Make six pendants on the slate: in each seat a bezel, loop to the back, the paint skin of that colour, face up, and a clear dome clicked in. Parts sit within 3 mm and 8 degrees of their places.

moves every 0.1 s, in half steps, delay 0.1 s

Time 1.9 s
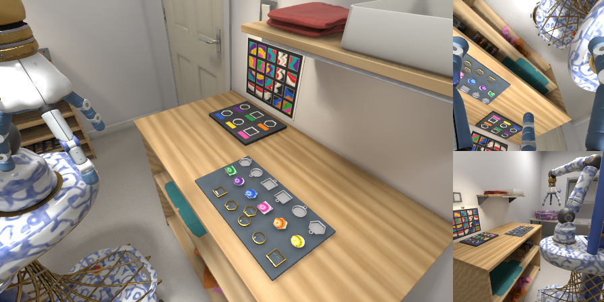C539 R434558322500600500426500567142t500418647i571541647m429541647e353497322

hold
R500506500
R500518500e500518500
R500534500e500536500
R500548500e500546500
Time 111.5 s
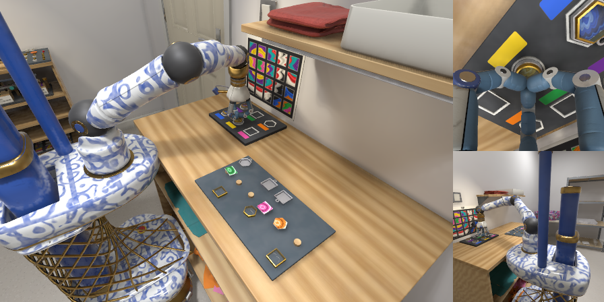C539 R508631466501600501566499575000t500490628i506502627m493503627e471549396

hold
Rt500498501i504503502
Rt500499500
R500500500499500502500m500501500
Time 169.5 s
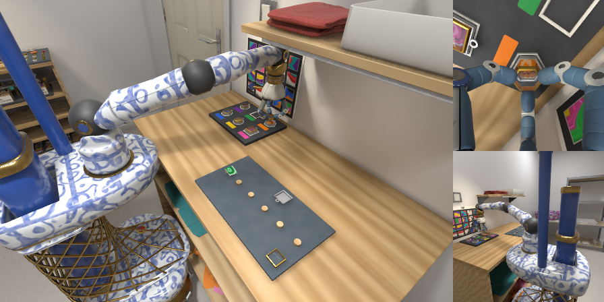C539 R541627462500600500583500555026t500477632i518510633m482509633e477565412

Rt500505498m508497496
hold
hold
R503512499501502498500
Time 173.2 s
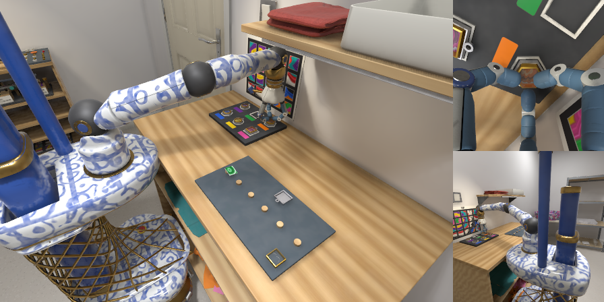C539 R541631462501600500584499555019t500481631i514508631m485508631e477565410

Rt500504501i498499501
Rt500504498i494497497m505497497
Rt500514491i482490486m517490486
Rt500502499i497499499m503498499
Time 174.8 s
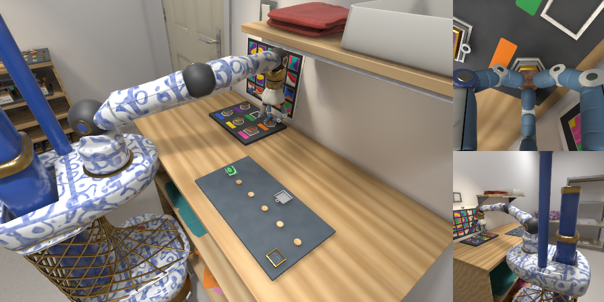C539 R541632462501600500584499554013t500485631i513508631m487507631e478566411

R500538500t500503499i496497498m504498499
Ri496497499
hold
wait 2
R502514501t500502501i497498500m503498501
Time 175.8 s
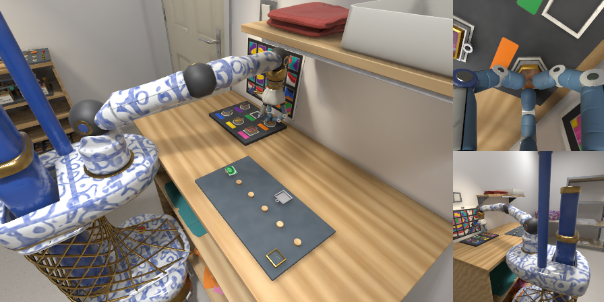C539 R541631460500600499585501553012t500486630i512507630m488507629e477565410

R496484387500534500500t500484504i513507503m487508503
R496496370500540500500t500485503i513507503m487508503
R493498367502540501500i509505502m490505502
R494500369501540503500m495503502
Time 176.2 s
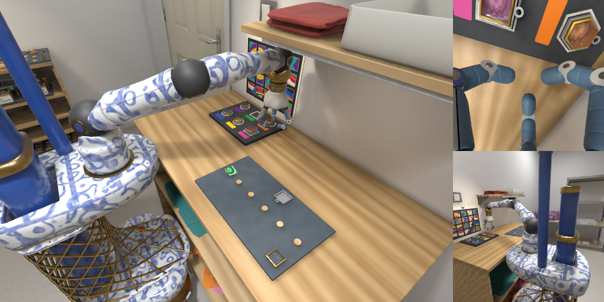C539 R540626435501600500596500529041t500470633i525514632m476514632e473556386

R497500368499540502500
R495500367499540502500i501501501
R494500369500540500500m499500500
R494500369498540499500
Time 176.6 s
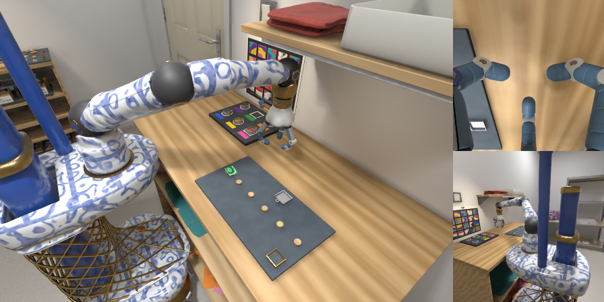C539 R538626408500600501600500500048t500468633i527516633m472516633e465552369

R494500369497540501500
R496498370499538502500
R497498375500538500500
R497500390500534500500
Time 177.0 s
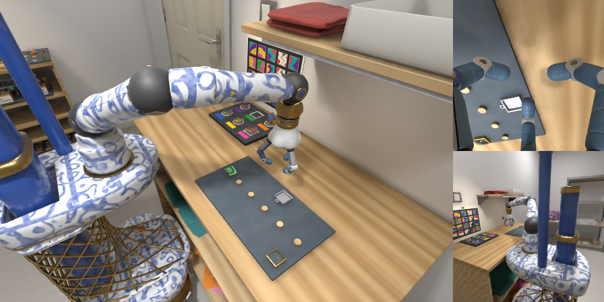C539 R537625380500600500596500471048t500468633i528516633m472516633e458551358

R498502411498528499500
R498514444497516501500
R498522471499508502500
R499518491
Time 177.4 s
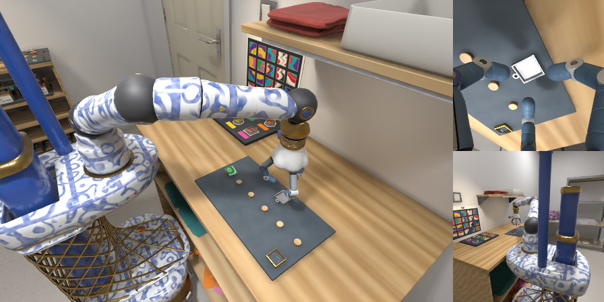C539 R536627364499600500590500455048t500468633i528516633m472516633e456553354

hold
hold
hold
R503518503499500497500
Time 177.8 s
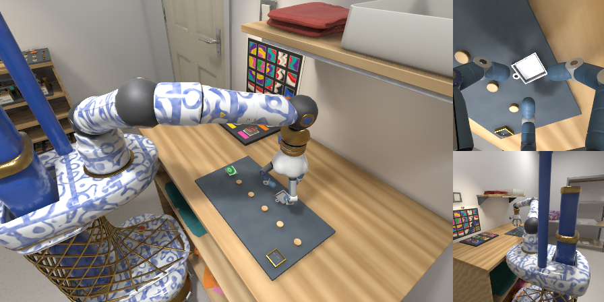C539 R536629363499600500589501455048t500468633i528516633m472516633e456554354

R505534504
R504532501
R502520501
R498512499
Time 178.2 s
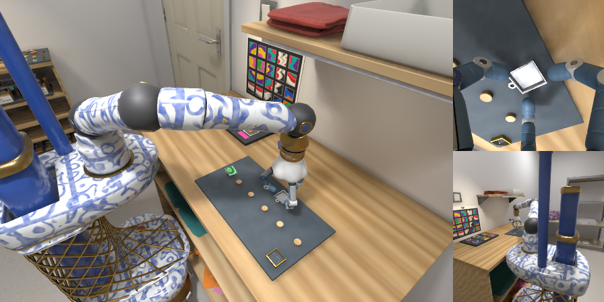C539 R536635364500600500589500455048t500468633i528516633m472516633e457556353

R500508500
R500504500
hold
hold
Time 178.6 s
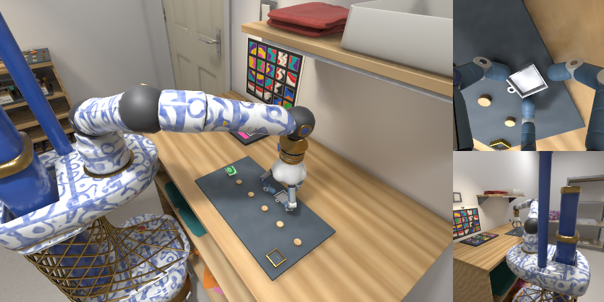C539 R536636364500600500589500455048t500468633i528516633m472516633e458557353

hold
Rt500505500i496497499m505497499
Rt500510500i491494499m510495499
Rt500501500i498499499m502499499
Rt500505498i494497497m507495497
Rt500507495i493496495m510492493
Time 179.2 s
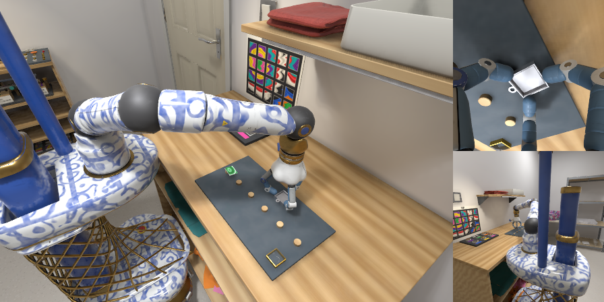C539 R536636364500600500589500455040t500472634i523513632m475516633e457556353

hold
Rt500509496i494496497m510491494
Rt500508496i495497498m508491495
Rt500507497i497498499m507492496
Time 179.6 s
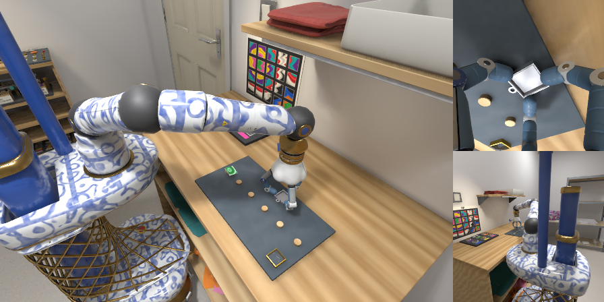C539 R536636364500600500589500455038t500472633i520512631m476516633e457557353

hold
Rm507492496
R500490500
R499474502500498500500
R492460514500488500500
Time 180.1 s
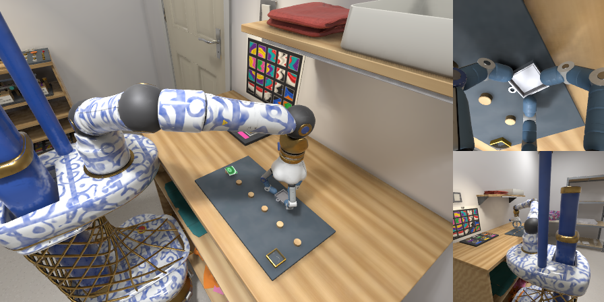C539 R536633364500600500589499455038t500472633i520512631m476516633e457555353

R482456536500468500500
R473464558500452500500m506491496
R468478573500440500500
R467490580500434500500t500508496i496497498m508490495
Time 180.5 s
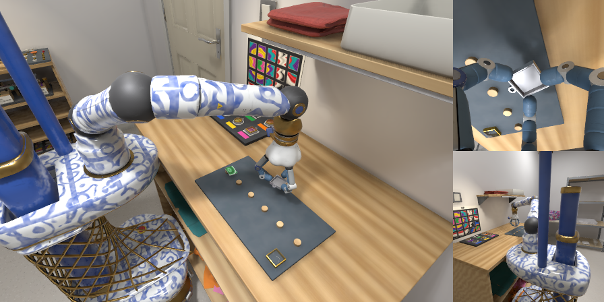C539 R532627372501600499598499479037t500472633i520512631m476516633e455551354

R470496585499432502500i495497497m509489494
R472498584499434502500t500509495
R473500586499434502500
R476500585502432501500
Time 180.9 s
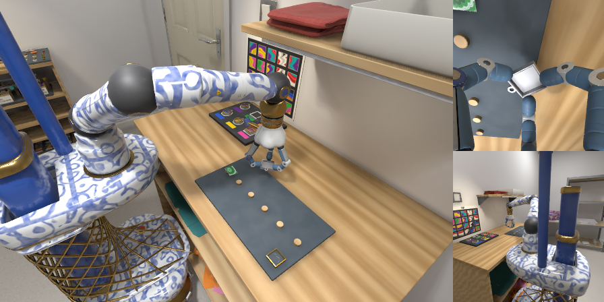C539 R526626390501600499596500528037t500471633i519512631m475515633e454548356

R478500586502432501500
R482500587500434500500
R484500588499434502500
R488500587501434503500
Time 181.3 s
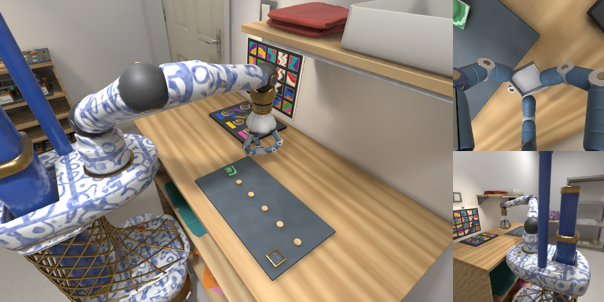C539 R522626411501600499567500574037t500471633i519512631m475515633e459549362

R491500586502434501500
R492500587500432500500
R494500588500434500500
R498500589500434500500
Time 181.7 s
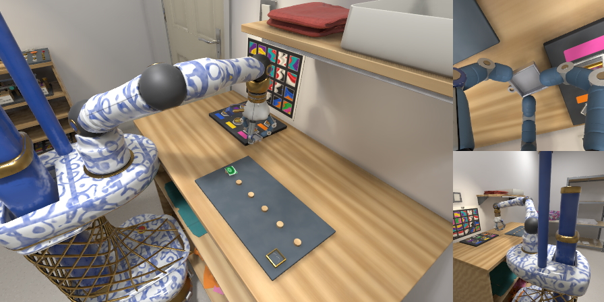C539 R521626429500600499524500597037t500471633i519512631m475515633e466553370

R501500588500434500500i496497498m510489493
R503500587500434500500
R506498590501432498500
R507500588501434498500
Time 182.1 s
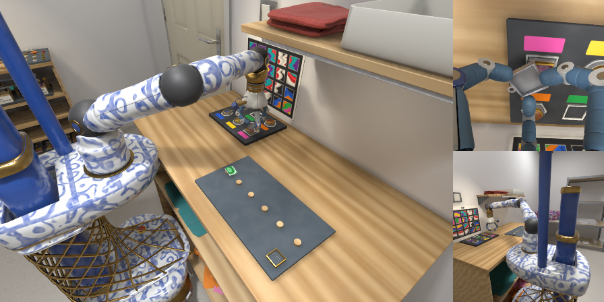C539 R521626446500600499481501598037t500471633i519512631m475515633e471556380

R510500587500434500500
R514500587500434500500
R517500586503434499500
R517500584503434499500
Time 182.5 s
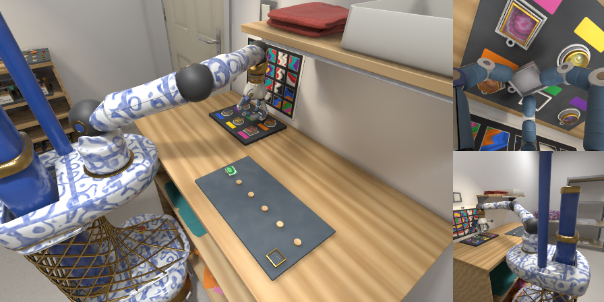C539 R525626466500600500433500574037t500471633i519512631m475515633e477563401

R517500579501436498500i497497498m509488493
R515504561501452498500
R511514534501472498500
R505516515501488498500
